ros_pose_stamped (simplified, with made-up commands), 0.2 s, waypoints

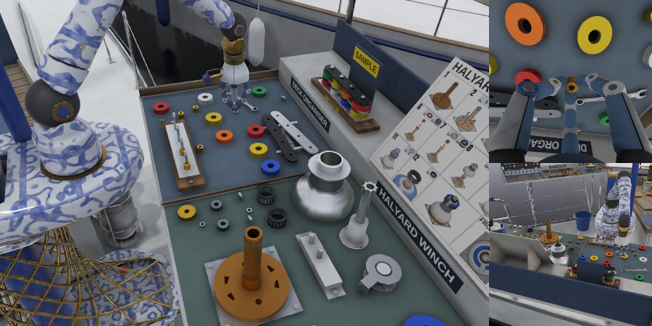R 545 107 927, 1 0 -100, 40 92 0, 12, tips 0 -13 146, 14 8 146, -11 6 146. Base. Camera 168 -842 1577, 30 69 -66, 92 -39 1
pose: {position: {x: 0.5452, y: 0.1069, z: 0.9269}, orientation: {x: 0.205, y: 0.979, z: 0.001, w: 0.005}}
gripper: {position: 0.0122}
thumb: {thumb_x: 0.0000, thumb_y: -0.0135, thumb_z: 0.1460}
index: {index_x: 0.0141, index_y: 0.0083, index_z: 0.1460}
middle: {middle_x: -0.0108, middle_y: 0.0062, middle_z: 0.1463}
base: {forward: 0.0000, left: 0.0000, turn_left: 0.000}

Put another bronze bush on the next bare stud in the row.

pose: {position: {x: 0.4975, y: 0.0918, z: 0.9420}, orientation: {x: 0.232, y: 0.973, z: 0.000, w: 0.002}}
gripper: {position: 0.0001}
thumb: {thumb_x: 0.0000, thumb_y: -0.0027, thumb_z: 0.1409}
index: {index_x: 0.0004, index_y: 0.0003, index_z: 0.1389}
middle: {middle_x: 0.0029, middle_y: -0.0019, middle_z: 0.1383}
